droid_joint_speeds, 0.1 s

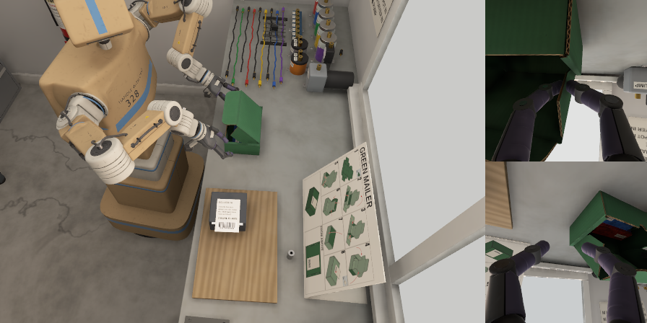R joints 124 40 -104 118 -60 -6 52, 483 -170 132, 52 30 -80, -48 88 1, 43, tips 0 -30 146, 0 29 147. L joints 126 -8 -125 125 -75 -46 137, 484 82 93, 86 -13 -49, 9 99 -10, 0, tips 0 7 145, 0 -8 146. Torso joints 364. Base. Camera 653 -834 1101, -9 53 -84, 98 19 2

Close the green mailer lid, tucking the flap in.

[0.22, -0.28, 0.07, -0.82, -0.06, 1.08, -1.64, 0.65, 0.000, 0.000, 0.000, 0.000, 0.000, 0.000, 0.00, 0.00, 0.00, 0.00, 0.00, 0.00, 0.00, 1.00, 0.000, 0.000, 0.000, 0.000, 0.000, 0.000, 0.000, 0.000, 0.000, 0.00]
